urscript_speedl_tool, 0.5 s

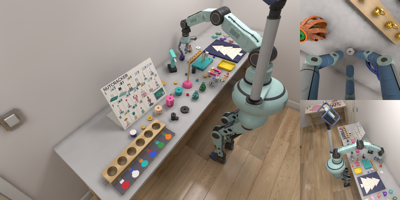R 256 916 1552, 0 100 0, -52 0 -85, 31, tips 0 -24 147, 20 12 146, -20 12 146. Base. Camera 970, -4 70 71, 100 6 0

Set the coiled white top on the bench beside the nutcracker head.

speedl(in_tool([0.000, -0.001, 0.066, 0.02, 0.00, 0.00]), a=5)
rq_move(199)
set_thumb([0.000, 0.000, 0.000])
set_index([0.000, 0.000, 0.000])
set_middle([0.000, 0.000, 0.000])
set_base([0.000, 0.000, 0.000])
